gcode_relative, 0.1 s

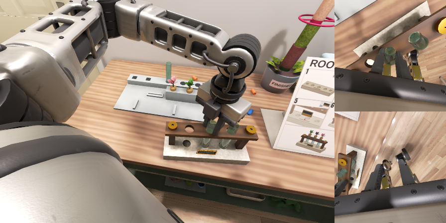R 370 -140 231, 0 0 -100, -34 -94 0, 36. L 367 111 137, 0 0 -100, -16 -99 0, 24. Base. Head 40 49. Camera 100 50 480, 50 42 -75, 64 -77 0

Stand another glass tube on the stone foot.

T2 G91 G1 X0.3 Y-0.1 Z0.4 A0.0 B0.0 C0.0 S22.0
